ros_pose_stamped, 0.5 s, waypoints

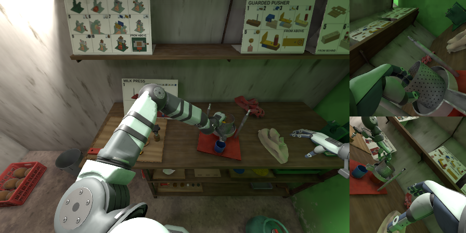R 697 -193 242, 22 35 -91, 49 77 41, 81, tips 13 -10 103, 18 89 104, 3 90 105, -11 90 102. L 687 147 175, 50 0 -87, -86 4 -50, 29, tips 12 -19 104, 20 -60 105, 5 -60 105, -8 -34 56. Base. Head 37 44. Camera 123 49 711, 57 44 -69, 61 -80 0
right_pose: {position: {x: 0.6971, y: -0.1930, z: 0.2423}, orientation: {x: 0.276, y: 0.938, z: 0.203, w: 0.056}}
right_gripper: {position: 0.0806}
right_thumb: {thumb_x: 0.0125, thumb_y: -0.0104, thumb_z: 0.1033}
right_index: {index_x: 0.0178, index_y: 0.0890, index_z: 0.1043}
right_middle: {middle_x: 0.0033, middle_y: 0.0896, middle_z: 0.1053}
right_ring: {ring_x: -0.0106, ring_y: 0.0899, ring_z: 0.1022}
left_pose: {position: {x: 0.6867, y: 0.1473, z: 0.1746}, orientation: {x: -0.667, y: 0.698, z: -0.180, w: 0.186}}
left_gripper: {position: 0.0291}
left_thumb: {thumb_x: 0.0125, thumb_y: -0.0185, thumb_z: 0.1042}
left_index: {index_x: 0.0201, index_y: -0.0602, index_z: 0.1052}
left_middle: {middle_x: 0.0052, middle_y: -0.0603, middle_z: 0.1053}
left_ring: {ring_x: -0.0084, ring_y: -0.0339, ring_z: 0.0555}
base: {forward: 0.0000, left: 0.0000, turn_left: 0.000}
head: {pan: 0.651, tilt: 0.760}

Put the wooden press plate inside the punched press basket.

right_pose: {position: {x: 0.6968, y: -0.1931, z: 0.2425}, orientation: {x: 0.275, y: 0.938, z: 0.203, w: 0.056}}
right_thumb: {thumb_x: 0.0125, thumb_y: -0.0103, thumb_z: 0.1033}
left_pose: {position: {x: 0.6642, y: 0.1762, z: 0.2123}, orientation: {x: -0.684, y: 0.689, z: -0.164, w: 0.175}}
left_gripper: {position: 0.0388}
left_thumb: {thumb_x: 0.0125, thumb_y: -0.0130, thumb_z: 0.1042}
left_index: {index_x: 0.0201, index_y: -0.0647, index_z: 0.1051}
left_middle: {middle_x: 0.0052, middle_y: -0.0647, middle_z: 0.1053}
left_ring: {ring_x: -0.0084, ring_y: -0.0340, ring_z: 0.0550}
base: {forward: -0.0001, left: -0.0001, turn_left: 0.000}
